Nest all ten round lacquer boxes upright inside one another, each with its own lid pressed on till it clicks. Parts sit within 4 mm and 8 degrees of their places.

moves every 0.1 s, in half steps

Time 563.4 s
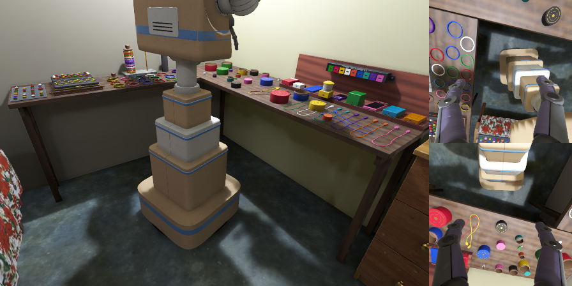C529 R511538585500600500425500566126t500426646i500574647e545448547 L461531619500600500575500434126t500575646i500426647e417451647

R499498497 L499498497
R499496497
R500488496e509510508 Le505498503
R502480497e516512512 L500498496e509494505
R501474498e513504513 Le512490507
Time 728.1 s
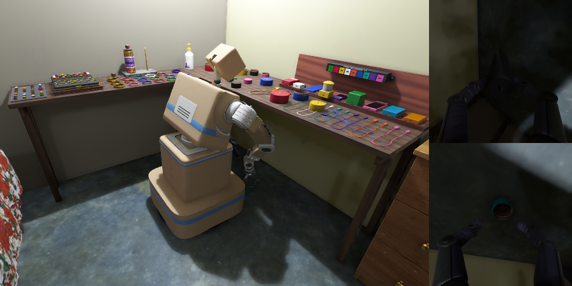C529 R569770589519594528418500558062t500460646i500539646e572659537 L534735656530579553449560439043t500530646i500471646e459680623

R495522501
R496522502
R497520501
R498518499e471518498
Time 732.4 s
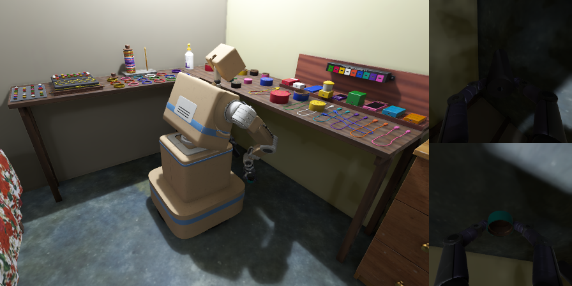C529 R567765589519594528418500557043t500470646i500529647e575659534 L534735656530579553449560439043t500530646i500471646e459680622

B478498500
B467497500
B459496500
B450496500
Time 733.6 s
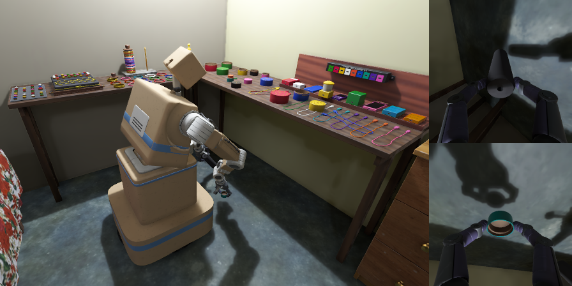C529 R516765547519594528418500557043t500470646i500529647e524659492 L482735614530579553449561439043t500530646i500471646e408680580

B463497500
B473498500
B483498500
hold
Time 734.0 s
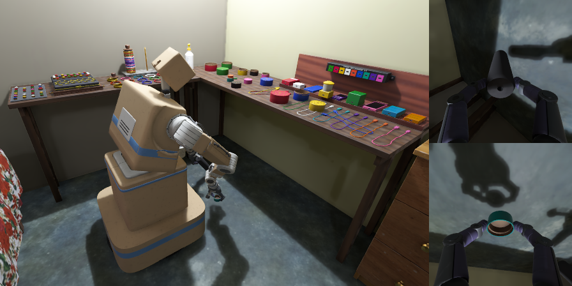C529 R506765539519594528418500557043t500470646i500529647e514659484 L472735606530579553449560439043t500530646i500471646e398680572

hold
hold
hold
hold
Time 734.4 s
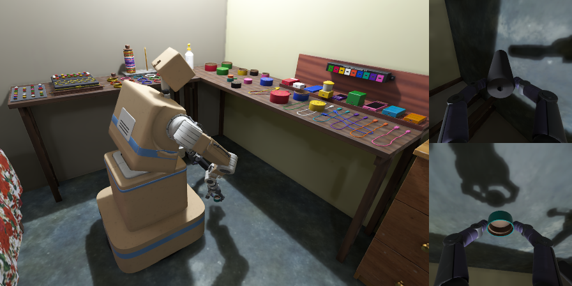C529 R506765539519594528418500557043t500470646i500529647e514659484 L472735605530579553449560439043t500530646i500471646e398680572

hold
R500494500 L500494500
R502486501e496500488 L502484501e502490501
R503472502501500498500e487492478 L502470501501500498500e502476501
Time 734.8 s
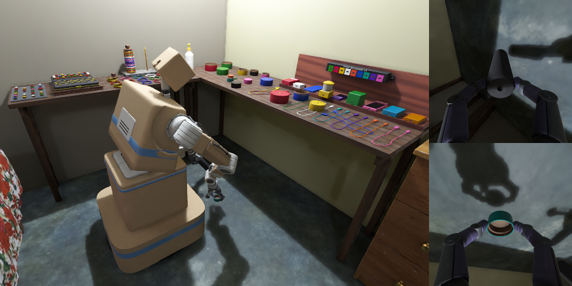C529 R506764539519594528418500557043t500470646i500529647e514658483 L473734606530579553449560439043t500530646i500471646e398679572

R503460502e481480477 L502458501e500462500
R502450501e483470478 L500450500e501456498
R501444498e488468477 L500442500e504456498
R501450498e488468481 L498448499e501458498
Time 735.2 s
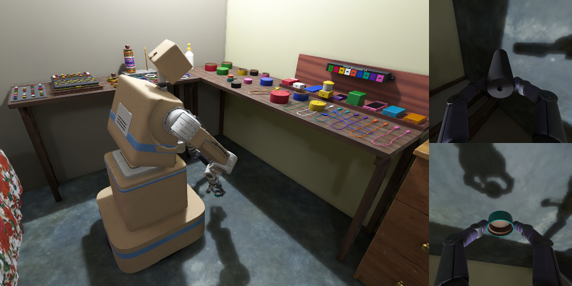C529 R507754539520594529418500557043t500470646i500529647e511652477 L473723606530579554449561439043t500530646i500471646e398670572

R500456500e484466488 L498454499501500498500e498458499
R498458499e484466492 L498458499e498458499
R498458499e484466492 L500458500e501458498
R498458499e484466492 L500458500e501458498
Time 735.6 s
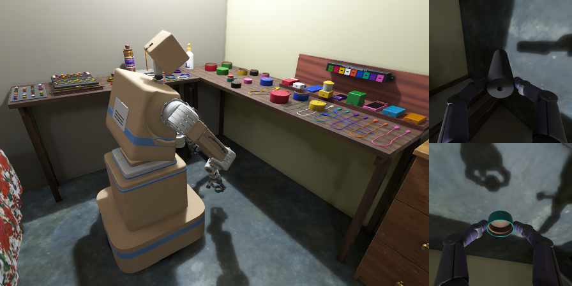C529 R507745539520594529418500557043t500470646i500529647e508645475 L473714606531578554450561439043t500530646i500471646e397661572

R500456500e484464495 L498456499e499456497
R498462499e483464497 L497460498e499458497
R497460498e481466496 L499458497500500500500e501458498
R497458498e483466494 L498460499e501458498
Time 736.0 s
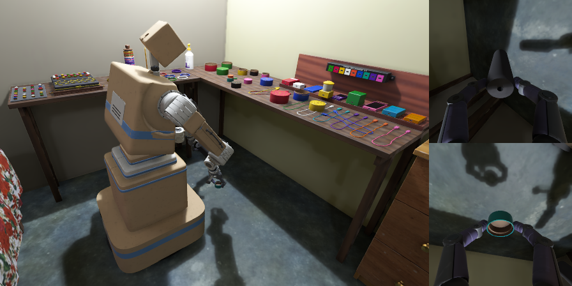C529 R507736539520594529418500557043t500470646i500529647e505637473 L473705606530578554450561439043t500530646i500471646e397651571

R497460498e481466496 L497458498e499456497
R497466498e478468498 L497464498499500502500e498458496
R497474498e473470502 L497474498e497458493
R497486498e478484501 L497486498e496474495
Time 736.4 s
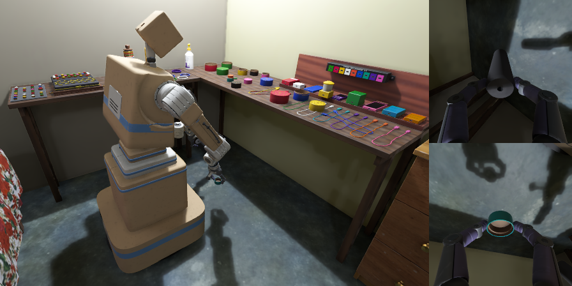C529 R506729539520594529418500557043t500470646i500529647e500630472 L473698606530579554449561439043t500530646i500471646e396642570

R498494496499500502500e488498500
hold
hold
hold
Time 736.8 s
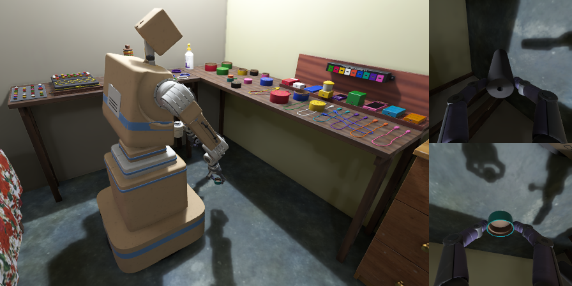C529 R506729539519594528418499557043t500470646i500529647e499629472 L472698606530579553449560439043t500530646i500471646e396641570

hold
R500494500 L500492500
R500488500501500498500e497494501 L500488500e503492499
R501480503e493488500 L500480500e501484498
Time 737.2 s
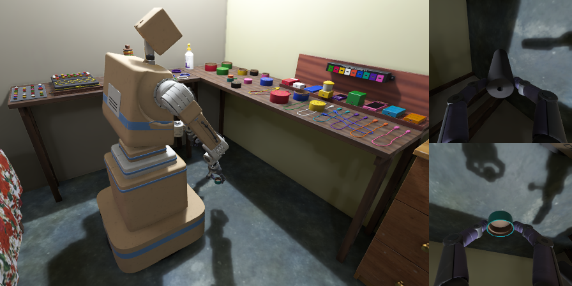C529 R506728539519594529418500557043t500470646i500529647e499629471 L473697606530579554449561439043t500530646i500471646e396641570

R500474500e490480501 L501474498e501478498
R500470500e492474502 L501470498e501472498
R500464500e491466504 L500462500e499466497
R498460499e489462503 L498458499e498460499
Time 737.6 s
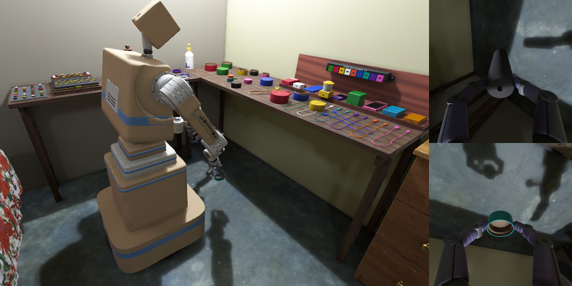C529 R506721539520594529418500557043t500470646i500529647e497623471 L473690606530579554449561439043t500530646i500471646e396635570

R501452498e491458499 L498450499501500498500e500456500
R500446500e495456497 L500446500e500456500
R498450499e497458498 L500448500e503458499
R501454498e492458502 L500452500e501458498
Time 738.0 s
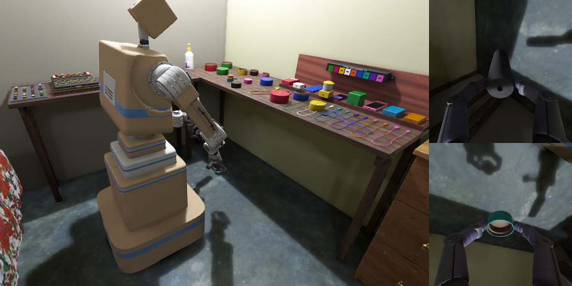C529 R507710539520594529418500557043t500470646i500529647e496614470 L473679606530579554449561439043t500530646i500471646e396625570

R501456498e491458504 L498456499e501456498
R500456500e491458504 L498458499e501458498
R500456500e492456505 L498456499e502458497
R498456499e492458505 L498456499e502458497
